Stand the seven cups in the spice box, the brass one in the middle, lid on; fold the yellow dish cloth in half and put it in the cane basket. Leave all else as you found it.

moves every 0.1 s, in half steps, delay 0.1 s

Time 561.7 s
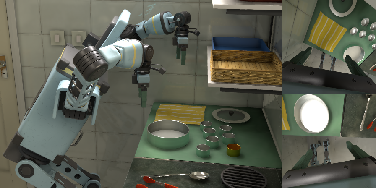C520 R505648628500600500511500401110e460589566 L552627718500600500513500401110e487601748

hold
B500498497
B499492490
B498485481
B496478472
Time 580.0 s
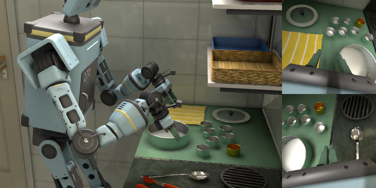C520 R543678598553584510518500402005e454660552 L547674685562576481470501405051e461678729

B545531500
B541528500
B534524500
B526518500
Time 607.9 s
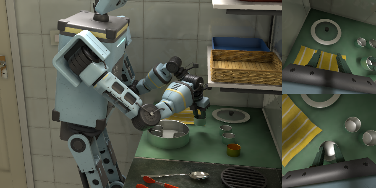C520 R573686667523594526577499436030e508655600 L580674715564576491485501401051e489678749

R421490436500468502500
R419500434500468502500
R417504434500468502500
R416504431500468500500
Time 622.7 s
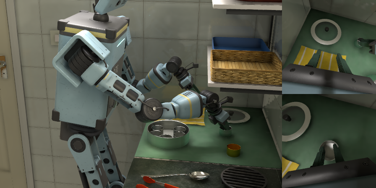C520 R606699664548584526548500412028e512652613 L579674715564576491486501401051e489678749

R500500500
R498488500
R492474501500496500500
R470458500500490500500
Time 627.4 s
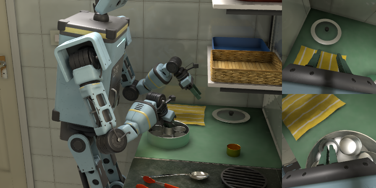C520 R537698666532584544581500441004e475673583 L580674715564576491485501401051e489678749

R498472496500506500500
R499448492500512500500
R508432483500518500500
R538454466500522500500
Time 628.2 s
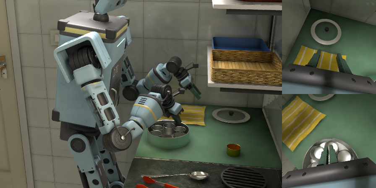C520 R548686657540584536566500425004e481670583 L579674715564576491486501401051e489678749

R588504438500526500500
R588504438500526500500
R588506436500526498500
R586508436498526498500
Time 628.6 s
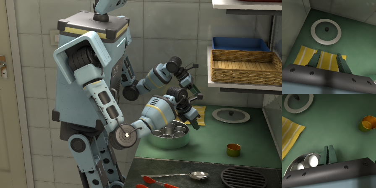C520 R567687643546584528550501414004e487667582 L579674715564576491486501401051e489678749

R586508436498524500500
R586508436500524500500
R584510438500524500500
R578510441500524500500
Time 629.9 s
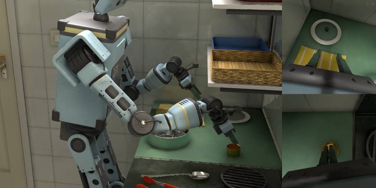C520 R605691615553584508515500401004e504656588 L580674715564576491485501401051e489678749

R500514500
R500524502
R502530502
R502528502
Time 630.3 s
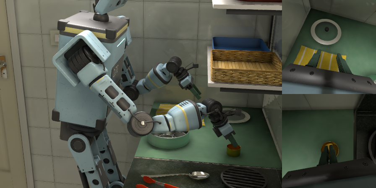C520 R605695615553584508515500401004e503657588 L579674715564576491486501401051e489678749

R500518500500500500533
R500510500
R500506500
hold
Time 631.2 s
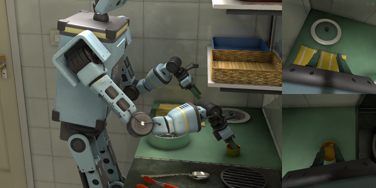C520 R605699615554584508515499401029e503658589 L579674715564576491486501401051e489678749

R476462513502488500500
R457456521502480500500
R436454532500478500500
R419456540500478500500
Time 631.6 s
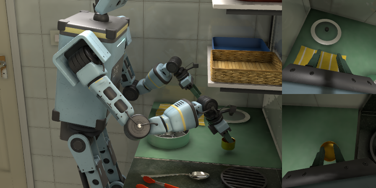C520 R599690619553584514525500403029e500659585 L580674715564576491485501401051e489678749

R410464545500478500500
R406472547500476502500
R407484549500472502500
R407494549500468500500
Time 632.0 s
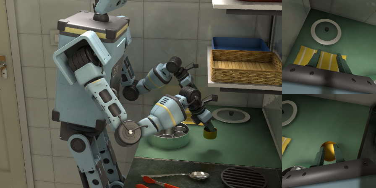C520 R579683629549584523542500409029e491663579 L579674715564576491485501401051e489678749

R403500549500470500500
R401502550500472500500
R401504552500472502500
R403504551500472502500
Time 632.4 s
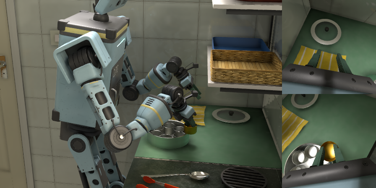C520 R558682639544584533561499420029e482666575 L579674715564576491485501401051e489678749

R408502547502476500500
R417502540502478500500
R440502529500484500500
R466500518500490502500
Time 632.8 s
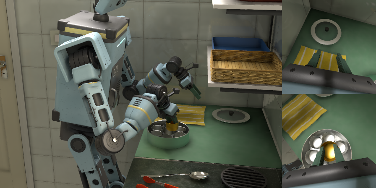C520 R539683649537584540574500433029e474669574 L579674715564576491485501401051e489678749

R485500510
R496500503500498500500
hold
hold
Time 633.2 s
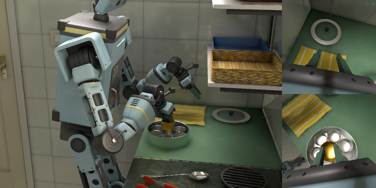C520 R536683651535584541576500435029e473669574 L580674715564576491485501401051e489678749

hold
hold
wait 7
R500510500
R500522500
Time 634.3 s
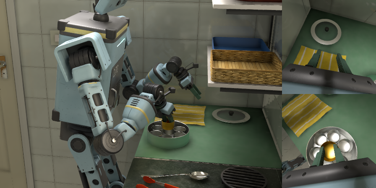C520 R536683651536584541576500435029e473669574 L580674715564576491485501401051e489678749

R500538500
R502546500
R502546500
R500540498
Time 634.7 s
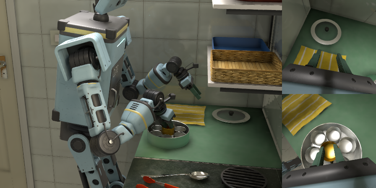C520 R536690651535584541576500435029e469670573 L579674715564576491485501401051e489678749

R500532498
R500522500
R500512500
R500508500500500502490
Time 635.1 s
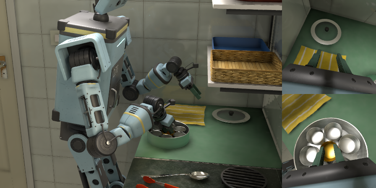C520 R536697650536584541576500435029e466671573 L579674715564576491485501401051e489678749

R500508500500500502490
R500508500500500502490 L502502500
R500500500500500500488 L512502499
L528508501
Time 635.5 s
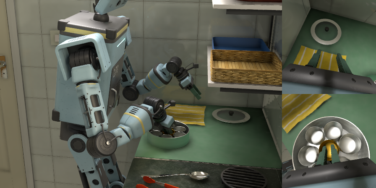C520 R536698650535584541576500435007e466671573 L580674715564576491485501401051e489678749

R500488500 L552518502
R500474500 L572526501
R502448498 L589532501
R503430492 L595534501
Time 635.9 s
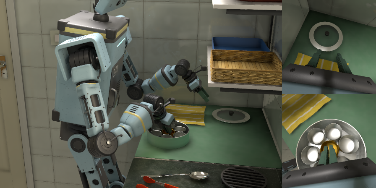C520 R536694650535584541576500435005e467671573 L593678716564576491486501401051e495676748

R506430465500498500500 L598534502
R508444434500496500500 L598534502
R513460413500496500500 L593532501
R516474403500496502500 L580528502
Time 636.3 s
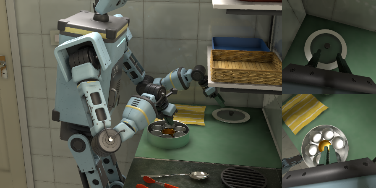C520 R538680640535584542577500436005e471666567 L614686717564576492486501401051e508670744

R516480403500494500500 L558520501
R514480403500494500500 L536514500
R513482411500496500500 L516506500
R512484421500496500500
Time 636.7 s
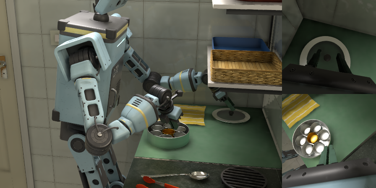C520 R541675619533584543579500439005e466656552 L626690717564576492486501401051e517664741

R509490443
R506494465
R502498484
R500500496
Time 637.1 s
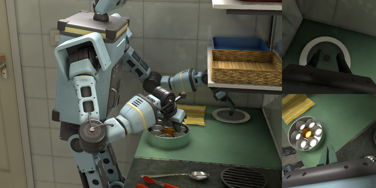C520 R543673608532584544580500440005e462649545 L626690717564576492486501401051e517663741

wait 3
L500508500
L500516502
L498526502
L498532502
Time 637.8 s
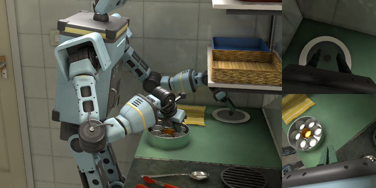C520 R543673608532584544580500440005e462649545 L626691717565576492486501401051e517664741

L498528500
L498518500498500500460
L498510500498500500460
L500506500500500500460
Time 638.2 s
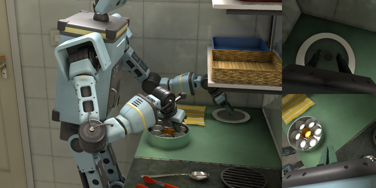C520 R543673608532584544580500440005e462649545 L625697717565576491486501401045e516665741

L500502500500500500469
hold
hold
L500500500
L500490500
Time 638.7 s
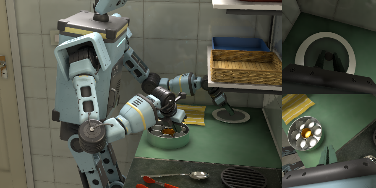C520 R543673608532584544580500440005e462649545 L625698717565576491486500401025e515665741

L498476500
L493456493
L480448483500504498500
L461452469500514498500
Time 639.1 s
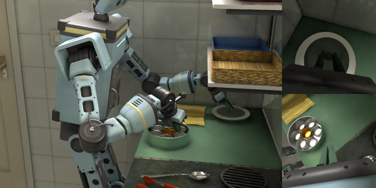C520 R543673608532584544580500440005e462649545 L624691716565576491486500401025e515665741

L447460457500524500500
L436462448500524500500
L429464441500522500500
L425474438500524500500
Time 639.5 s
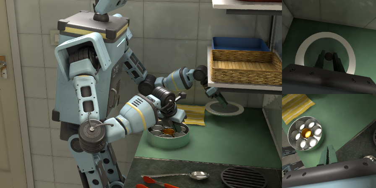C520 R543673608532584544580500440005e462649545 L614684708563576482472501404025e511668743

L425482440500526500500
L428492443500528502500
L432498443500530500500
L427500441500528500500
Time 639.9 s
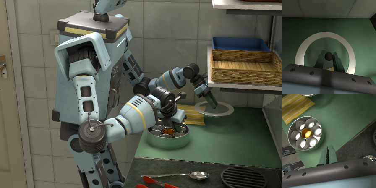C520 R543673608532584544580500440005e462649545 L596679693557576469452501412025e504672743

L419500438500526500500
L417500436500526500500
L417500434500526500500
L417500436500526502500
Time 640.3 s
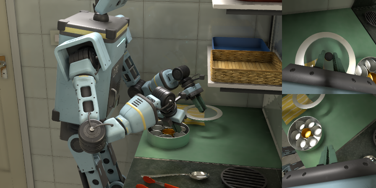C520 R543673608532584544580500440005e462649545 L578680680550576459435501424025e497675743

L415500435500526502500
L417500436500526500500
L417500438500526500500
L417500438500526500500
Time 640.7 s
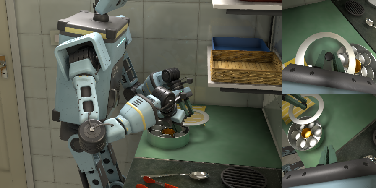C520 R543673608532584544580500440005e462649545 L562680667542576451423501436025e492678741

L419500438500526500500
L424500442500524500500
L434498450500522500500
L452498466500516500500
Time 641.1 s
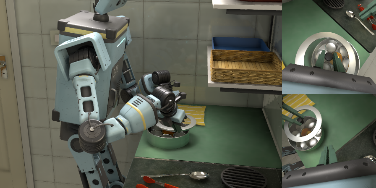C520 R543673608532584544580500440005e462649545 L542680652531576443411501454025e488679737

L470500480498508502500
L485500490498504502500
L496498498500502500500
hold
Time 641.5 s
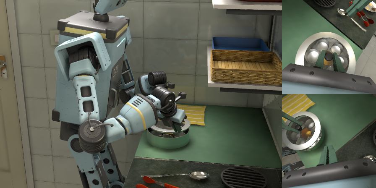C520 R543673608532584544580500440005e462649545 L536680648527576441409500459025e487680735

hold
L500500500
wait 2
L497510496
L495520491
L497524494
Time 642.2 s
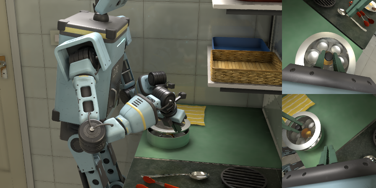C520 R543673608532584544580500440005e462649545 L536680648527576441409501459025e486680735

L500524500
L500524502
L500522500
L500524498
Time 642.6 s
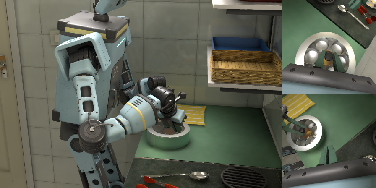C520 R543673608532584544580500440005e462649545 L536687647527576441409501459025e484680737

L500534498
L500544498e484506502
L500546498
L500548498
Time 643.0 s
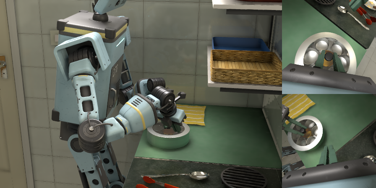C520 R543673608532584544580500440005e462649545 L536687647528574439409501459025e482681738

hold
hold
L500540498
L500532498
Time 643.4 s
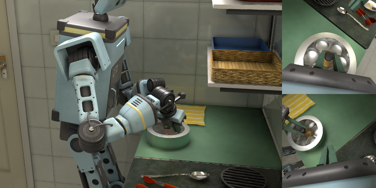C520 R542674608532584544580501440005e462649545 L536687647528573438409501459025e482681738

L500520500
L500506500
L500498500
L498492502
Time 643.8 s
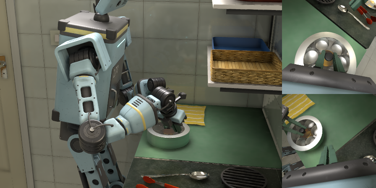C520 R543674608532584544580501440005e462649545 L536687647527576440409501459025e483681737

L498490502
hold
hold
R500502500
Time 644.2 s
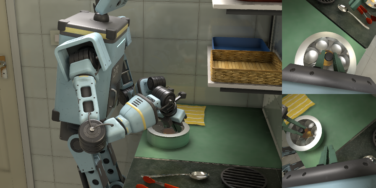C520 R543673608532584544580500440005e462649545 L536686647527576441409501459025e484681736

L500500500
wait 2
L500490502
L500480502
L500476502
L498480502
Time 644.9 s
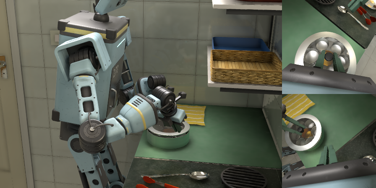C520 R543673608532584544580500440005e462649545 L536684647527576441409501459025e485680736

L500488502
L500496502
hold
hold
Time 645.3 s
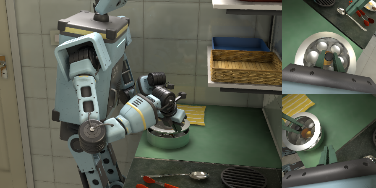C520 R543673608532584544580500440005e462649545 L536681648527576441409501459025e486680735

hold
L500512500
L500522500
L500524500
L500522500
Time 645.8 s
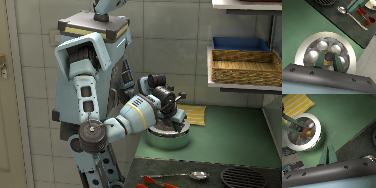C520 R543673608532584544580500440005e462649545 L536683648527576441409501459025e485680736

L498524500
L498522500
L500522500
L500534500
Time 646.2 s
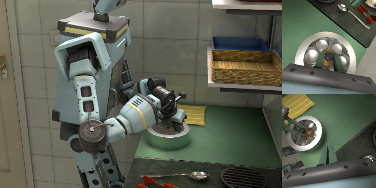C520 R543673608532584544580500440005e462649545 L536687647527576441409501459025e483681737

L500542500
L500550500
L500552500510500503500
hold
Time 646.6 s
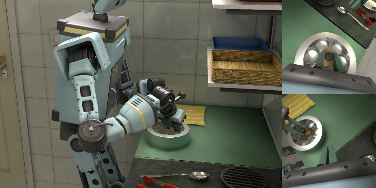C520 R542673608532584544580500440005e462649545 L536687647528573438409501460025e482681739

R504502498 L504500498500500500500
hold
hold
R500494500
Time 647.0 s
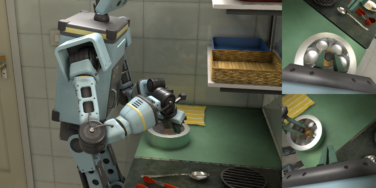C520 R543675608532584544580501440005e462649545 L536687647528573438409501460025e482681739

hold
L500500500
L500496500
L500494500
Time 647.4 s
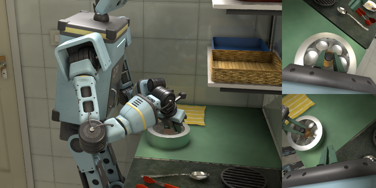C520 R543673608532584544580500440005e462649545 L536687647528573438409501460025e482681739

hold
L498498500
hold
hold
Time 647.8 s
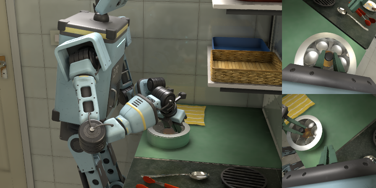C520 R543673608532584544580500440005e462649545 L536686647528573438409501460025e482681738

hold
L498488500
L498476502
L498472502
L498474502
